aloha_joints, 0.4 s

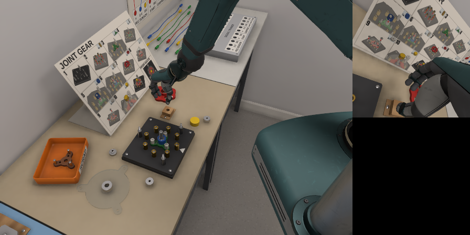R joints -35 54 104 -15 -2, 524 342 112, 1 -2 -100, 81 59 0, 37, tips 16 21 124, 24 73 125, 7 72 125. Torso joints 836. Base. Camera -177 401 733, 69 -11 -72, -15 -99 1
[-0.610, 0.949, 1.811, -0.260, -0.028, 0.38, 0.016, 0.021, 0.124, 0.024, 0.073, 0.125, 0.007, 0.072, 0.125, 0.836, 0.000, 0.000, 0.000]

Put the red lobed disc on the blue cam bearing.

[-0.510, 1.118, 1.495, -0.116, -0.057, 0.38, 0.016, 0.021, 0.124, 0.024, 0.073, 0.125, 0.007, 0.073, 0.125, 0.836, 0.000, 0.000, 0.001]
